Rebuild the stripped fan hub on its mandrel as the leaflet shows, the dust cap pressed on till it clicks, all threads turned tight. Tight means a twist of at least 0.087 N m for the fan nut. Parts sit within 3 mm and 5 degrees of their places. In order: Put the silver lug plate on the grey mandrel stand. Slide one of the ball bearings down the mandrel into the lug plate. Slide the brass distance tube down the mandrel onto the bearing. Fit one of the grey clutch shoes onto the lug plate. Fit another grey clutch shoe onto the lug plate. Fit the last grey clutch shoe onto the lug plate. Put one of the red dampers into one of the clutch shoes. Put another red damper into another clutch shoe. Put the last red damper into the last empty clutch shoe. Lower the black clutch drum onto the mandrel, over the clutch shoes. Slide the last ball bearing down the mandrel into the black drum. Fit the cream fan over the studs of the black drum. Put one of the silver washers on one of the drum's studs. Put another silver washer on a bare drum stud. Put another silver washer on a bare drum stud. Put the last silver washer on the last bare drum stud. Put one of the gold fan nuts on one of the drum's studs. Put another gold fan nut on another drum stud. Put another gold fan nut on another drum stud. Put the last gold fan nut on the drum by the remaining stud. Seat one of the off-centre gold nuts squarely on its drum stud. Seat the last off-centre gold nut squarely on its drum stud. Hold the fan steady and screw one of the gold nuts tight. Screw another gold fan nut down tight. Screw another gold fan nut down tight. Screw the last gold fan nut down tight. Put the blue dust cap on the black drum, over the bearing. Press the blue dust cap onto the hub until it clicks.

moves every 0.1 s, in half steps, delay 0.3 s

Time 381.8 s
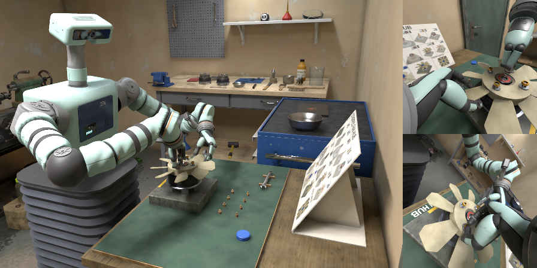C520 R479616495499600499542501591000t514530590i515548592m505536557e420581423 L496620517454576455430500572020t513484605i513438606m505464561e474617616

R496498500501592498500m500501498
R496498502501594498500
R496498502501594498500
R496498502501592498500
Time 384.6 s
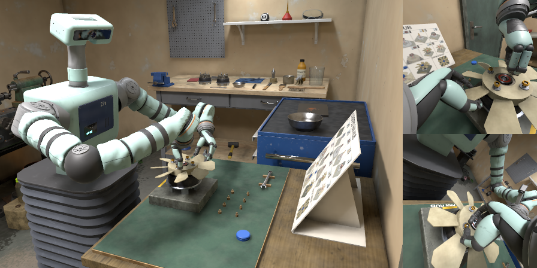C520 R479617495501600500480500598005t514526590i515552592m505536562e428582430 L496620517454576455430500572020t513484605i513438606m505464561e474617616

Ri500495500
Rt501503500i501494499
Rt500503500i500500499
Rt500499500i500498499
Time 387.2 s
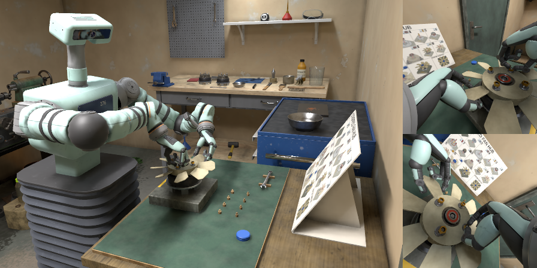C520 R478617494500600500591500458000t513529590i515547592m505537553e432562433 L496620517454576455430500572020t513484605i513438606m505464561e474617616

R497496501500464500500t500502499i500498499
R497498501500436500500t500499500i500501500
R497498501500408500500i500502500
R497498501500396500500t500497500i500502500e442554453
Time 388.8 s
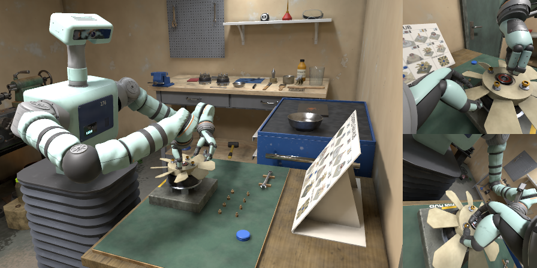C520 R479617495500600501482499598006t515526590i515553592m505537561e427581429 L496620517454576455430500572020t513484605i513438606m505464561e474617616

R497498501500498500500
hold
Rt500504500i501495500
hold
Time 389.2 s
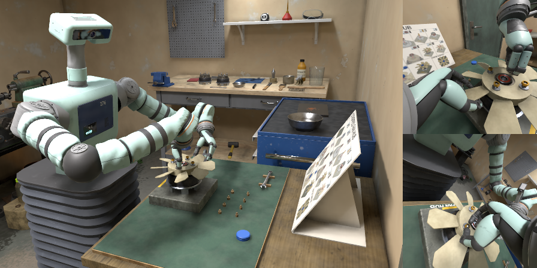C520 R478617495500600500482500598006t515526590i515552591m505537562e428581430 L496620517454576455430500572020t513484605i513438606m505464561e474617616

Rt500504500
Rt500503500i500499500
Rt500499499
Rt500501498i500497498m500500499
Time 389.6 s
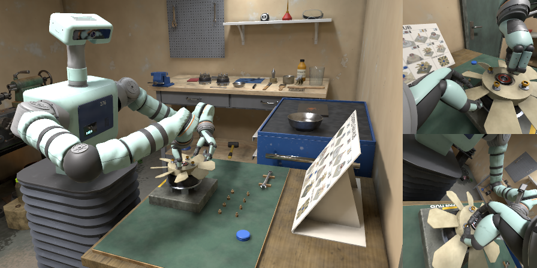C520 R478617495500600500482500598001t515529590i516549592m505537562e428581430 L496620517454576455430500572020t513484605i513438606m505464561e474617616

R497498501500504500500i500496498m500500497
R498498499500510500500t501503499i501495498
R498496499498532499500m500500497
R497498498498570499500t501504499i501495498m500500497
R498498496500594500500t500506498i501494497
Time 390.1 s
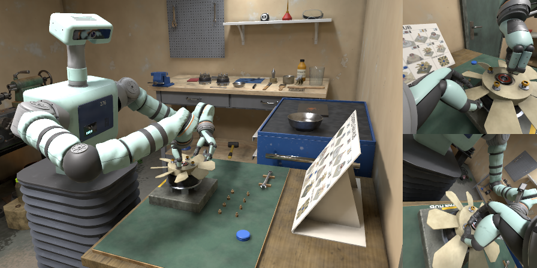C520 R478617495500600500484500599001t515529589i515548591m505537560e428581430 L496620517454576455430500572020t513484605i513438606m505464561e474617616

R495498497501602498500m500500497
R497498498501602498500
R497498498503602499500i501493497m500500498e488476488
R496498500501602498500m500500498
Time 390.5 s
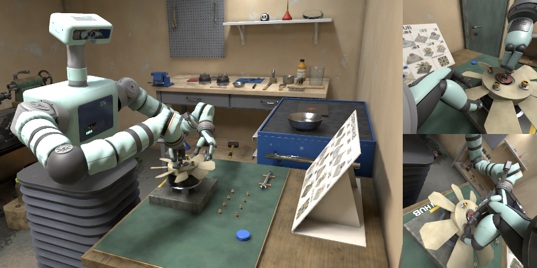C520 R479617495499600499538502592000t515529590i516548592m506537557e421579424 L496620517454576455430500572020t513484605i513438606m505464561e474617616

R496498500501602498500
R496498500501602498500
R496498502501602498500m500501499
R496496502499578497500
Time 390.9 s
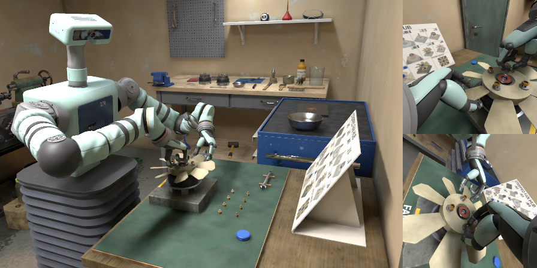C520 R478617494499600499592502539000t515530590i515548592m506537554e419573421 L496620517454576455430500572020t513484605i513438606m505464561e474618616

R497496501499538497500
R497496501498510499500
hold
hold
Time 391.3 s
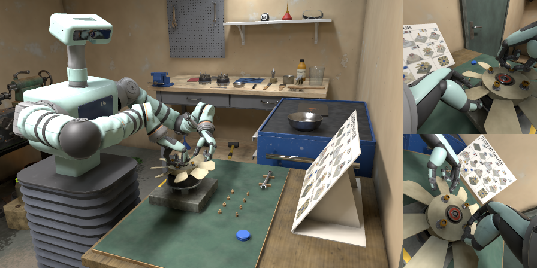C520 R478617494500600501597500476001t514529590i515548592m506538553e428565429 L496620517454576455430500572020t513484605i513438606m505464561e474617616

R499496502500484500500t501503498i501497498
R499496502500466500500t500501500i500500501
R497498501500440500500t500499500i500501500
R498498499500416500500t500498500i500502500
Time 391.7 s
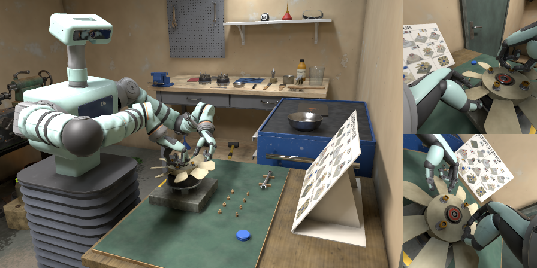C520 R478617494500600500597500476001t514529590i515548592m506538553e430565430 L496620517454576455430500572020t513484605i513438606m505464561e474617616

R498498499500406500500t500497500i500503500
R498498499500404500500t500497500i499503500
R500498500500404500500t500499500i499503500e481528488
R500498500502404501500m500499504
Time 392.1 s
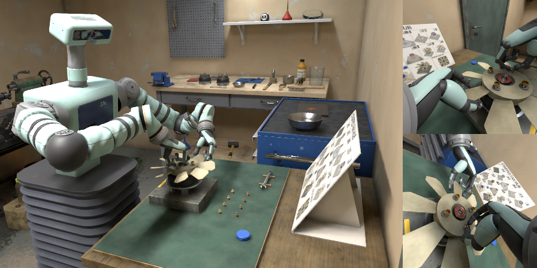C520 R478617495499600499596501527003t514528591i515549592m506538553e422571423 L496620517454576455430500572020t513484605i513438606m505464561e474617616

R499498502502406501500i500501499m500500505
R501498503502406501500m500500505
R499498502500404500500m500500505
R498496503500404500500
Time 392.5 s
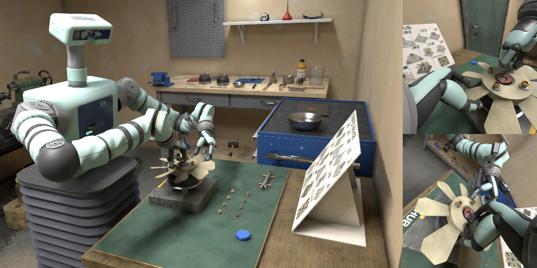C520 R478617494499600499553501585006t514526591i515552592m506537555e418576421 L496620517454576455430500572020t513484605i513438606m505464561e474617616

R498498503500404500500
R496498502500410500500m500500501
R496498502499446502500m500500501
R497498501497482501500
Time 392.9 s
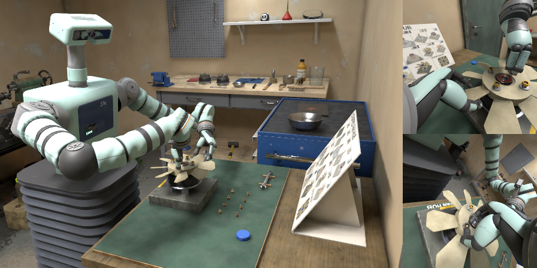C520 R478617495500600500483500599006t514527591i515552592m506537561e426579428 L496620517454576455430500572020t513484605i513438606m505464561e474617616

hold
hold
hold
hold
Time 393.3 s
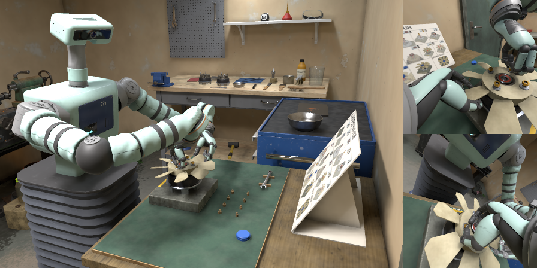C520 R478617495500600500451500587006t514527591i515552592m506537562e433579435 L496620517454576455430500572020t513484605i513438606m505464561e474617616

Rt500505500i500495500
R498500499
R498502499500506500500i500495500
R497500501500512500500t500498500i500499500
R496500500500516500500t501504497i501494497
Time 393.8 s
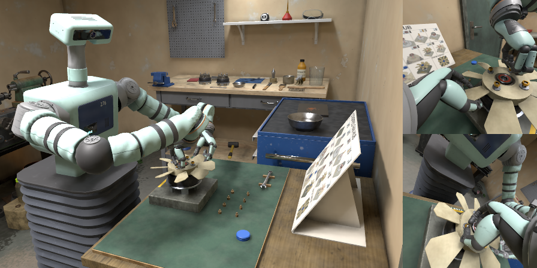C520 R478617495500600500451500587002t514529591i515550592m506537562e433578435 L496620517454576455430500572020t513484605i513438606m505464561e474617616

R497500498500524500500t502511493i503488493m500500497
R498500499501536498500t503516490i504485490
R498500499501546498500
R497498498500550500500t502517490i503484489m500500497
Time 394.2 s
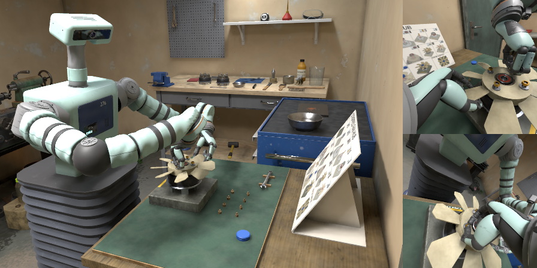C520 R478617495500600500461500592000t514530590i515548592m506537562e432579434 L496620517454576455430500572020t513484605i513438606m505464561e474617616

R498498499500552500500
R498500499500552500500m500500497
R497500498501552498500
R497500498501552498500m500500498
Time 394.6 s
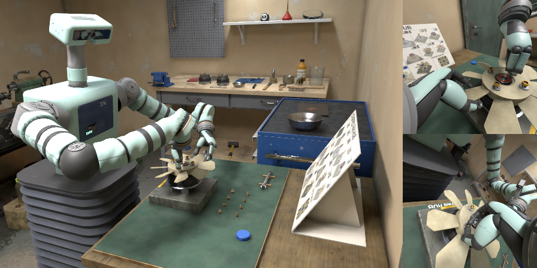C520 R478617495500600499495501600000t515530590i516548592m506537558e427580428 L496620517454576455430500572020t513484605i513438606m505464561e474617616

R497500498502552501500
R497498498500552500500i502484489m500500498
R497498501500552500500
R497498501501550498500
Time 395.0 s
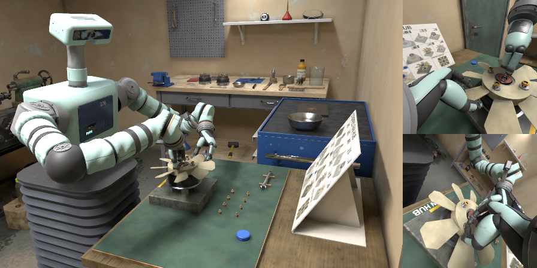C520 R479617495500600500534500594000t514530590i517548592m506537555e421578423 L496620517454576455430500572020t513484605i513438606m505464561e474617616

R496498500501550498500
R497498501500552500500
R497498501500552500500
R497498501500552500500
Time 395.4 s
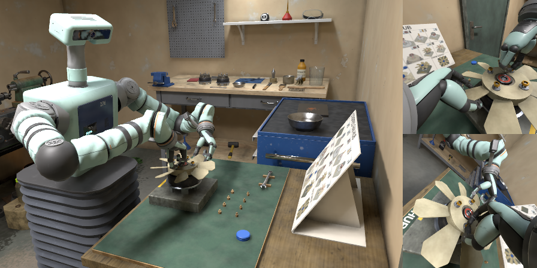C520 R478617495500600500568500574000t514530590i516548592m506537554e417575420 L496620517454576455430500572020t513484605i513438606m505464561e474617616

R497498501500552500500
R497498501500552500500
R497498501500548500500
R497498501500530500500
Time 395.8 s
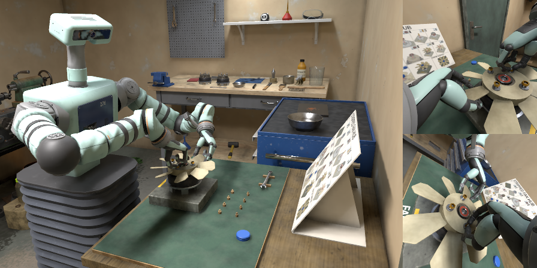C520 R478617494500600500591500541000t514530590i516548592m506537553e418571421 L496620517454576455430500572020t513484605i513438606m505464561e474617616

hold
hold
hold
R499494502t502509496i501491495
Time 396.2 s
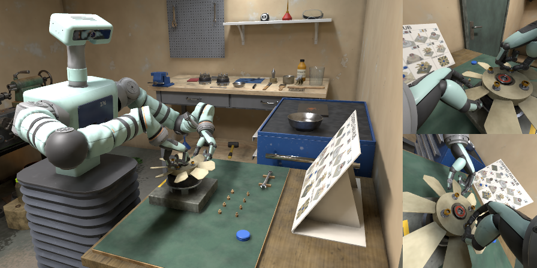C520 R478617494500600500599500514000t514530590i516548592m506537553e422569423 L496620517454576455430500572020t513484605i513438606m505464561e474617616

R499492502500498500500t499500500i500499500
R500492500498484499500t500499500i500501500
R500494500498466499500t500498500i500502500
R497498501500436500500t500497500i500504500e474524482
R497498501499410502500
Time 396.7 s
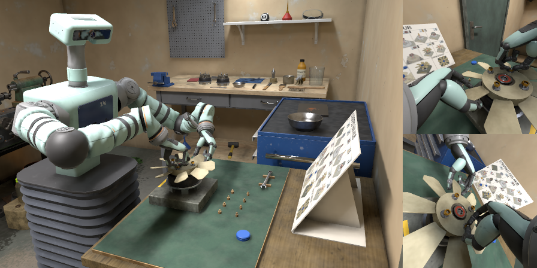C520 R478617495499600500599500515000t514530591i516548592m506537553e422569424 L496620517454576455430500572020t513484605i513438606m505464561e474617616

R498498499500400500500t501499500m500499504
R500498500503404499500i499501500m500500505
R501496503503440499500t501500500m500500505
Rm500500505
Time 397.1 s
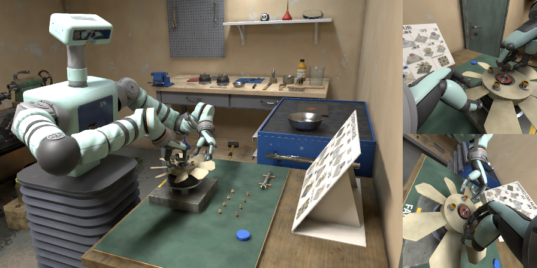C520 R478617495499600499582501558004t513527591i516551592m506537553e418572420 L496620517454576455430500572020t513484605i513438606m505464561e474617616

hold
Rm499500503
R497498501t500503500i500497500
R497500501t500505500i500495500
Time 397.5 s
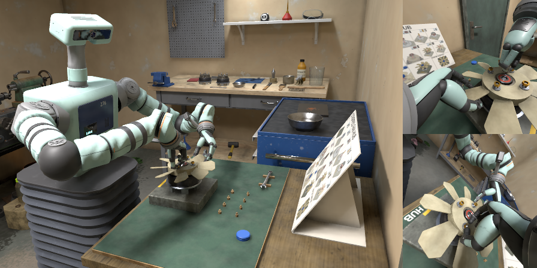C520 R479617495500600500548500588005t514527591i515552592m506537559e419575421 L496620517454576455430500572020t513484605i513438606m505464561e474617616

R497502501i500495500
Rt500501500i501494500
Rt501502499i501496498
R499502502500504500500t501503498i501496497m500500499
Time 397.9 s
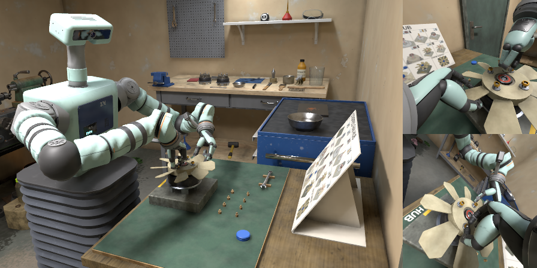C520 R479617495500600500548500588002t514529591i515550592m505536562e419575421 L496620517454576455430500572020t513484605i513438606m505464561e474617616

R497502501500512500500m500500498
R497500501500518500500
R497500501500522500500
R497500501500524500500
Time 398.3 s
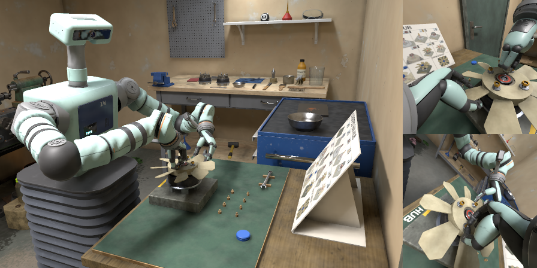C520 R479617495500600500550500587001t514529590i516548592m505536561e419575421 L496620517454576455430500572020t513484605i513438606m505464561e474617616

R497500501500524500500t502505498i501495498m500500498
R497500501500524500500
R497500501500524500500t502506497i501494497
R497500501500524500500
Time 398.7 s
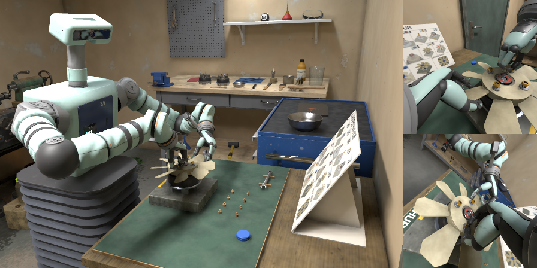C520 R479617495500600500564500577001t514529590i516548592m505536560e418574420 L496620517454576455430500572020t513484605i513438606m505464561e474617616

R497500501500524500500t502508497i501493496m500500499
R497498501500522500500
R497498501500522500500t503509496i501492496m500500499
R497500501500524500500
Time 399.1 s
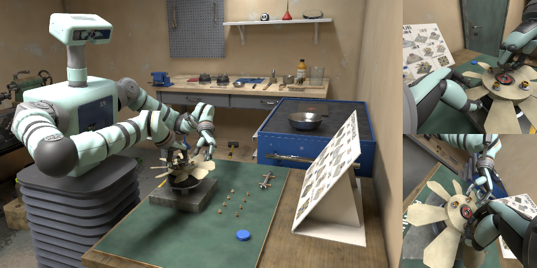C520 R479617495500600500576500565001t513529590i516548591m505537558e417572420 L496620517454576455430500572020t513484605i513438606m505464561e474617616

R497500501500524500500t504510495i502491495m500500499
R496498502500524500500
R496498502500524500500t503511494i501490494m500501498
R497498505500522500500
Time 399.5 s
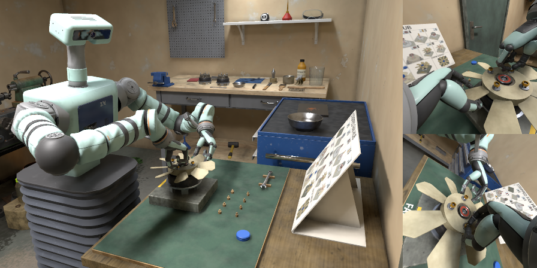C520 R479617494499600500587500550000t513529590i515548591m505537557e418571420 L496620517454576455430500572020t513484605i513438606m505464561e474617616

R497498505498520499500t504512494i500489493
R496498502500514500500
R498498503t505513493i502489493
hold
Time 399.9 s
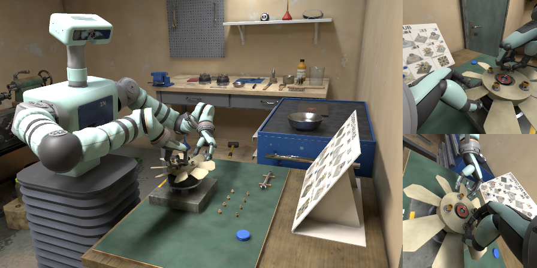C520 R478617494500600500594500534000t513529590i515547591m505537555e419570421 L496620517454576455430500572020t513484605i513439606m505464561e474617616

Rt505515492i502488492m500500499
R497498505t504511494i501490494
R497496505t501504498i500496498
R497492505498498499500t500499500i501500500m500500501
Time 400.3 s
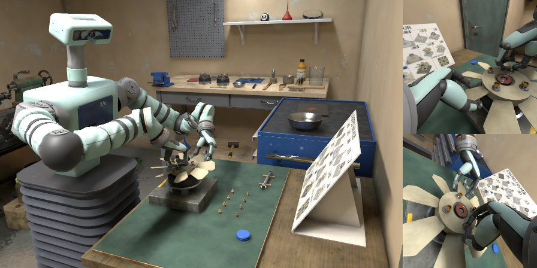C520 R479617494499600500595501530000t513530590i517547591m505537555e420569422 L496620517454576455430500572020t513484605i513439606m505464561e474617616

R497492505498484499500t500498500i501501500m500500501
R498496503500466500500t500497500i500502500
R497498501500440500500i500503500
R498498499500416500500t501499500i500504500m500499503e488524493
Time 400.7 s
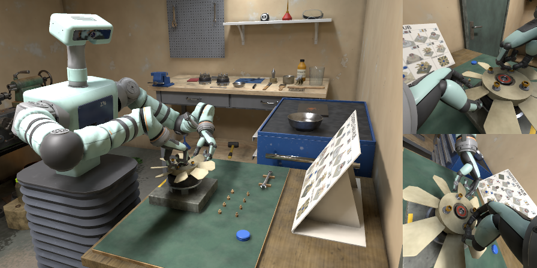C520 R478617495500600500595500533001t513529590i516548592m505537555e420569422 L496620517454576455430500572020t513484605i513438606m505464561e474617616

R500498500500406500500i499503500m500499504
R499498502500404500500m500500505
R499498502500404500500t501500500m500500504
R500498504502410501500m500500503
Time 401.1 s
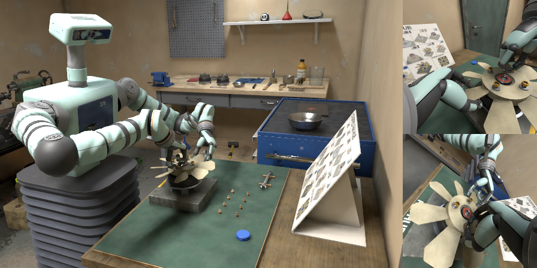C520 R478617495500600499566501575004t513527590i516551591m505537557e418572420 L496620517454576455430500572020t513484605i513438606m505464561e474617616

R498496503502444501500
R497496501500480500500m500500501
hold
hold
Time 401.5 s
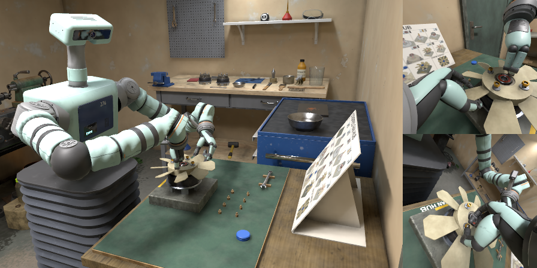C520 R479617495500600500505500600005t514527590i515552591m505536561e423577425 L496620517454576455430500572020t513484605i513438606m505464561e474617616

R497500501t501502500i500497500
R498502499t500504500i500495500
R497502498500506500500
R496500500500512500500t500503501i500499500
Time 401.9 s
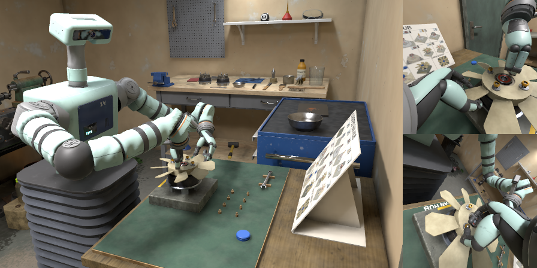C520 R478617495500600500501500600005t514527590i515552591m505536562e425577426 L496620517454576455430500572020t513484605i513438606m505464561e474617616

R498500499500518500500t501501499i501497499
R498500499500524500500t502508495i502491495m500500498
R497500501500536500500t502513491i503486491m500500497
R497500498500546500500t502515491i503485490
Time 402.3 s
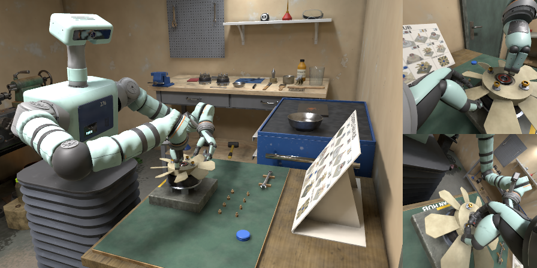C520 R478617495500600500507500600001t514530591i515549591m505536562e424578425 L496620517454576455430500572020t513484605i513438606m505464561e474617616

R497498498500550500500t503516491i503485491m500500497
R497498498500552500500
R497500498501554498500m500500497
R497500498501554498500
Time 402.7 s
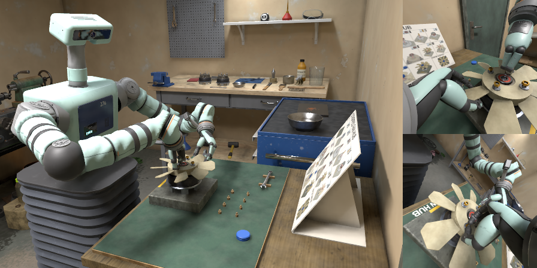C520 R478618495499600500536500593000t514530590i515548591m505536559e420576422 L496620517454576455430500572020t513484605i513438606m505464561e474617616

R497500498500554500500
R498500499500554500500m500500498
R497500498500552500500
R497500498500552500500e510500506
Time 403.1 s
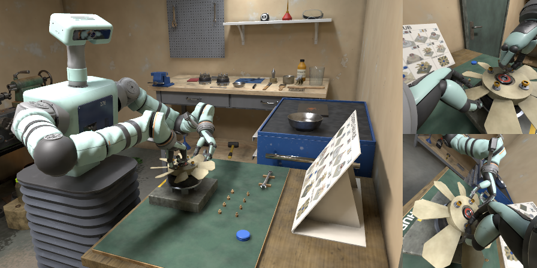C520 R478617495500600500570500571000t513530590i515548591m505537556e417572420 L496620517454576455430500572020t513484605i513438606m505464561e474617616

R497500498500554500500t505516490m500501498
R497500498500554500500
R497498498498554499500
R497500501498554499500
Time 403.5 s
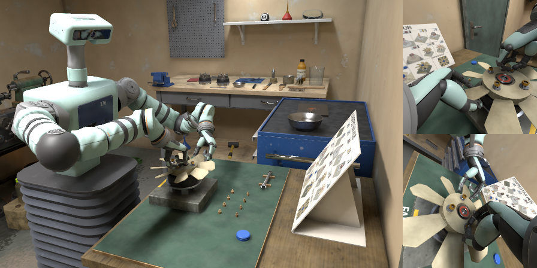C520 R478617495499600500592500538000t513530590i515548591m505537554e418569421 L496620517454576455430500572020t513484605i513438606m505464561e474617616

R497500501500552500500
R496500500500550500500
R496500500500532500500
hold
